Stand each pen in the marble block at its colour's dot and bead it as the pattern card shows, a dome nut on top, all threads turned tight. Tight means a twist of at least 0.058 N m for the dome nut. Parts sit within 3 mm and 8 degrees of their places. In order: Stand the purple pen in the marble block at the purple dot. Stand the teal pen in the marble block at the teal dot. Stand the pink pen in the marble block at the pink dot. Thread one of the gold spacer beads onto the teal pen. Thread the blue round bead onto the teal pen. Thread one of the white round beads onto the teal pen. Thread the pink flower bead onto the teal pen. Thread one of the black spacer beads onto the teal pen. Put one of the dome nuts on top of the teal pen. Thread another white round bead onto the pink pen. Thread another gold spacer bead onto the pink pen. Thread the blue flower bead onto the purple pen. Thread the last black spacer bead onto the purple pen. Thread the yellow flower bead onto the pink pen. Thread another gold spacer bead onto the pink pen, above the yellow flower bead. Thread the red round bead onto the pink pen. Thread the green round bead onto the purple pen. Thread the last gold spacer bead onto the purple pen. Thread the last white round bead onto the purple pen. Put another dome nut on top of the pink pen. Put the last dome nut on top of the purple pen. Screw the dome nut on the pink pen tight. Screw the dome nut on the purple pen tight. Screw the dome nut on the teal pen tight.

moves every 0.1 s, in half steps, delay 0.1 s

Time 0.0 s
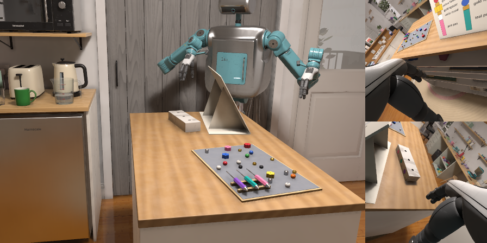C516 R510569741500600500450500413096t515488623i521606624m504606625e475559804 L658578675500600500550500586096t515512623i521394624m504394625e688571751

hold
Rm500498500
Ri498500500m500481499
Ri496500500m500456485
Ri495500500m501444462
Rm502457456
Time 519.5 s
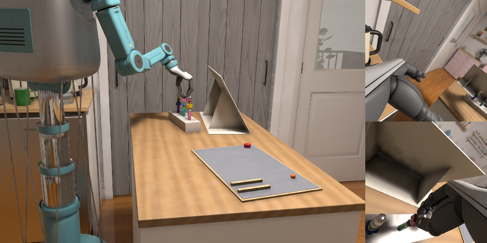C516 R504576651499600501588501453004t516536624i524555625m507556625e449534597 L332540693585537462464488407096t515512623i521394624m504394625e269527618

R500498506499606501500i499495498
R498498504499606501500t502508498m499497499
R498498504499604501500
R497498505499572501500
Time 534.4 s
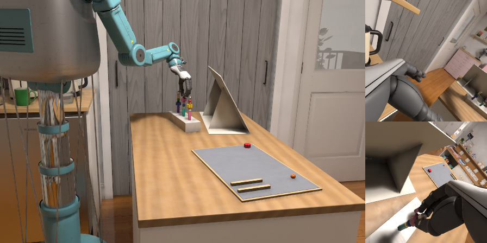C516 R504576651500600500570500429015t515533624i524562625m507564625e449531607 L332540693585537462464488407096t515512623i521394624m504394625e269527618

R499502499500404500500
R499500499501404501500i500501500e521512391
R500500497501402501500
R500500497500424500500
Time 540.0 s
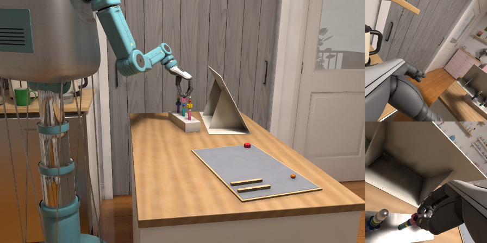C516 R504576651499600500594500467005t515538624i524557625m507559625e450534593 L332540692585537462464488407096t515512623i521394624m504394625e269527618

R500500503500604500500t502512496m499494497
R500500503500608500500t504514495i498494498m499493497
R501498501500608500500t505515495m499492496
R503498500499600499500
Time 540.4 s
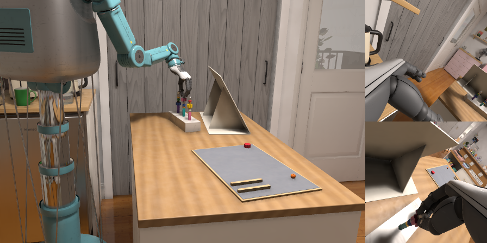C516 R504576652499600501544501410004t512538623i523555624m506559625e449526616 L332540693585537462464488407096t515512623i521394624m504394625e269527618

R500498500497562500500t506515495
R499498501499524501500
R499498499500504500500t507513495i499494498
hold
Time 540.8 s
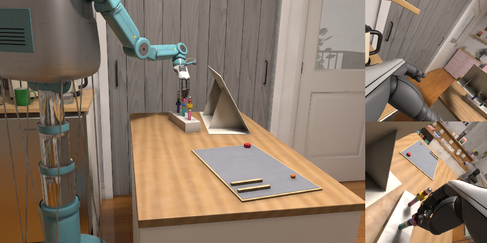C516 R504576652499600500517500401004t512539623i523556625m506559625e452521623 L332540693585537462464488407096t515512623i521394624m504394625e269527618

hold
R500498500500498500500t505510497i499496499m500494498
R500498500500494500500t501503499i499499499m500498499
R500500500500494500500t500499500i500501500m500501500
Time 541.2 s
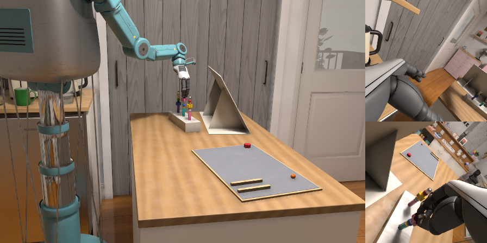C516 R504576652500600500520500402004t512538623i524556625m506559625e452521622 L332540693585537462464488407096t515512623i521394624m504394625e269527618

R500500500500488500500t500499500i500501500m500501500
R499500499500456500500t500498500i500502500m500502500e488530460
R499500499500424500500t500498500i500503500m500502500
R499500499500408500500t500496500i500504500m500504500
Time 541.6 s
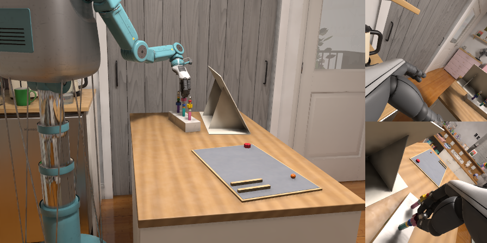C516 R504576652500600500548500412009t512535624i524558625m506561625e449527615 L332540693585537462464488407096t515512623i521394624m504394625e269527618

R499500499501404501500
R499500499501404501500t501496500i500503500m500502500
R499500499500410500500t502497500i500502500m500499500e513520397
R499500499500444500500i500502500m500499500
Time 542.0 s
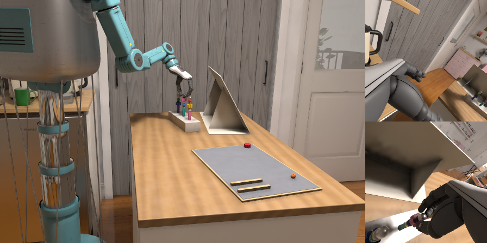C516 R504576651500600500593500464017t513531624i524562625m506564625e449534594 L332540693585537462464488407096t515512623i521394624m504394625e269527618

R499500499500480500500t502499500
hold
Rt501499501
hold
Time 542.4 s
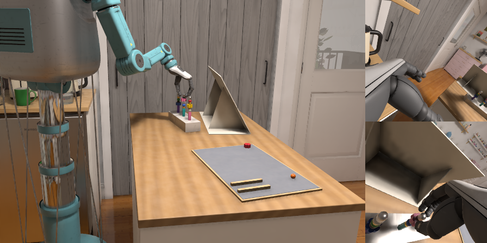C516 R504576651500600499596500472018t514530624i524563625m506563625e450534591 L332540693585537462464488407096t515512623i521394624m504394625e269527618

hold
R500500500500502500500t501505500i500496500m500496500
R500500503500506500500
R500500503500508500500t500506500m500496500
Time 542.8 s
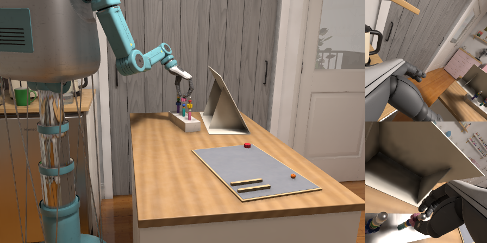C516 R504576651500600500596500471013t515533624i524561625m506561625e450534592 L332540693585537462464488407096t515512623i521394624m504394625e269527618

R500500500500508500500t500505500i500496500m500496500
R499500499500506500500i500496500m500496500
R500500500500506500500t501509497i499496499m500496498
R501500499500508500500t502517493i498494497m500493496
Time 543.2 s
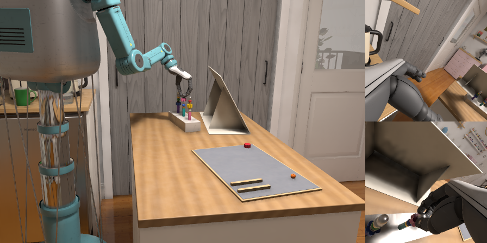C516 R503576651500600500594500466006t515536625i524557625m506558625e449534593 L332540693585537462464488407096t515512623i521394624m504394625e269527618

R503500500500514500500
R501500501500542500500t501514495i499494498m500492497
R501500501500572500500
R501500501500588500500t502515495i499493498m499490496
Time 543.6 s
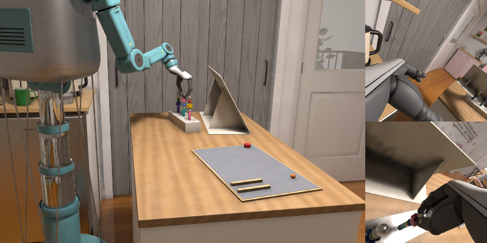C516 R504576651499600500580501439005t514538624i524556624m507559625e448532603 L332540692585537462464488407096t515512623i521394624m504394625e269527618

R501500501500592500500t503515495i499495498
R503500500500592500500t504514496i499497499
R501500499500584500500t505512496m500491496
R500498500500552500500
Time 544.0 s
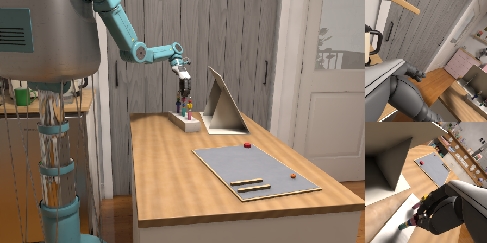C516 R504576652499600501526501403003t512538624i524555624m506559625e451522621 L332540693585537462464488407096t515512623i521394624m504394625e269527618

Rt507510496i499498499
R499498499500504500500t507510497
hold
Rt507513496i499497499m499490495
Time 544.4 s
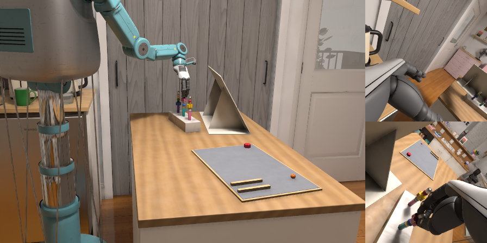C516 R504576651499600501517501401004t512538624i524556624m507559625e452521623 L332540693585537462464488407096t515512623i521394624m504394625e269527618

Rt505511496m499492496
R500498500500496500500t502504499i500499500m500497499
R500498500500494500500t500499500i500501500m500501500
R500500500500494500500t500498500m500502500
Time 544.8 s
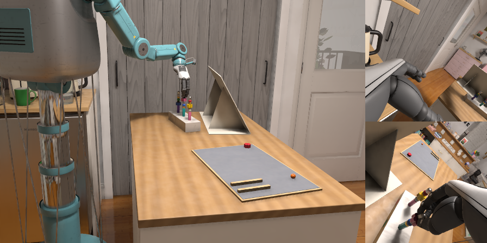C516 R504576652499600500520500402006t512537624i524556625m507559626e452521622 L332540693585537462464488407096t515512623i521394624m504394625e269527618

R500500500500488500500t500498500i500502500m500502500
R500500500500460500500t500498500i500503500m500502500
R499500499500428500500t500496500i500505500m500504500e480548435
R496500498500412500500
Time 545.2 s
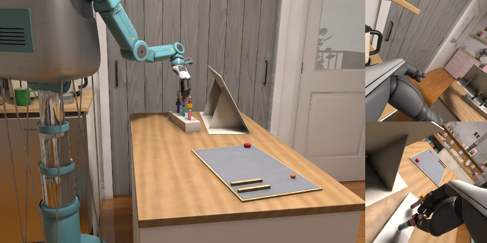C516 R504576652499600500547500412012t512534624i524560625m507562626e449527615 L332540693585537462464488407096t515512623i521394624m504394625e269527618

R497500497500410500500t502496500m500502500
R499500499500412500500
R500502500500418500500i500501501e510520409
R499502499500448500500t502499501i500501501
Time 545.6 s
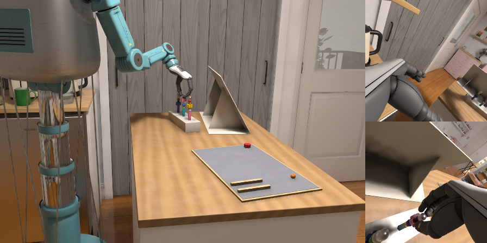C516 R504576651500600499591500458018t514531624i524562625m506564626e449534597 L332540693585537462464488407096t515512623i521394624m504394625e269527618

R499500499501480499500
hold
hold
R501500501501504501500t500504500i500497500m500497500
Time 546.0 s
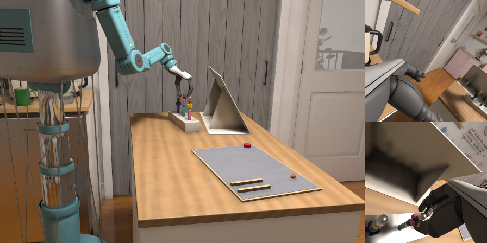C516 R504576651500600500594500466019t515530625i524563626m506564626e449534593 L332540693585537462464488407096t515512623i521394624m504394625e269527618

R501500501501508501500t500507500i500494500m500494500
R500500500500508500500
R500500500500506500500t500505500i500495500m500494500
R500500500499506501500t500505498i499497499m500497499
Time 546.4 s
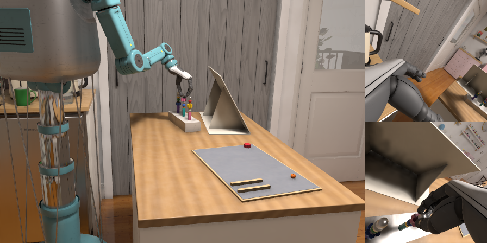C516 R504576651500600500592500462008t515536625i524558626m507559626e449534595 L332540693585537462464488407096t515512623i521394624m504394625e269527618

R500500500499508501500t501511496i499495498m500495497
R500500500500508500500t501512496
R500500500501512499500t501510497
R503500500500540500500t501510497i499495499m499494498
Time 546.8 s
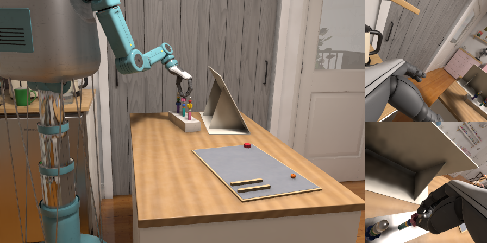C516 R504576651500600500590501455005t515538624i524556625m507559625e448534597 L332540693585537462464488407096t515512623i521394624m504394625e269527618

R503500500500568500500
R501500501500582500500
R501500501499584501500
R501500501499584501500t503509497i499499499
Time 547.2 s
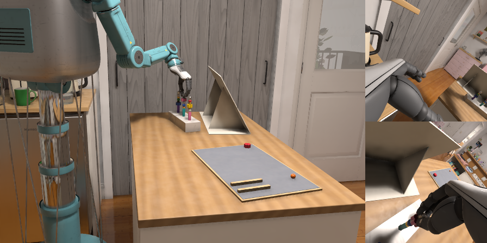C516 R504576652499600501553501415004t514538624i524554625m506559626e448528614 L332540693585537462464488407096t515512623i521394624m504394625e269527618

R500498500499580499500t503508497
R497498500499550499500
R499498501500518500500t504507498m500495497
Rt504508498i499497499m500494497
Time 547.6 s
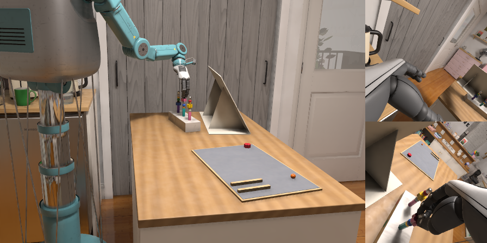C516 R504576652500600500517500401004t513538624i524556625m506559626e452521623 L332540693585537462464488407096t515512623i521394624m504394625e269527618

Rt504511497i499496499m500492497
Rt504513495i499495498m500491496
Rt504515495i499494498
Rt504513496
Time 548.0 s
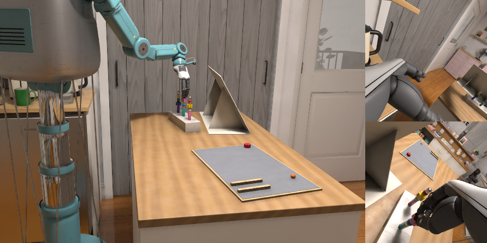C516 R504576652499600500517500402004t514538624i524556625m507559626e452521623 L332540693585537462464488407096t515512623i521394624m504394625e269527618

Rt504510497i498496498m499492496
Rt504508498i499497499m499493497
Rt504507498
Rt504508497
Rt504510497
R500500500500498500500t502505498i499498499m500496498
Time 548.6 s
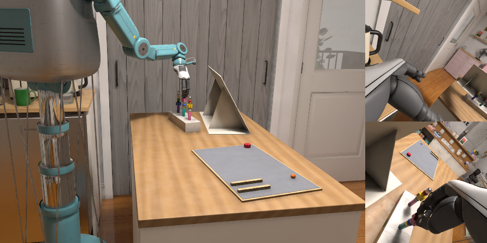C516 R504576652500600500517501402004t515538624i524556625m506559626e452521623 L332540693585537462464488407096t515512623i521394624m504394625e269527618

R500498500500496500500t499500500i499500500m500499500
R500498500500494500500t500499500i500501500m500501500
R500500500500494500500t500498500i500502500m500502500
R500500500500478500500t501498500i500502500m500502500
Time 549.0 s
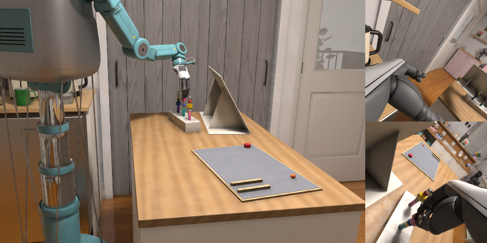C516 R504576652500600500521501402008t514536624i524557625m506561626e451521622 L332540693585537462464488407096t515512623i521394624m504394625e269527618

R500500500500450500500t500497500i500503500m500503500
R497500500500430500500t501495500i500506500m500505500e483544435
R496500498500424500500t501495500i500505500m500503499
R499500499500424500500m500501499
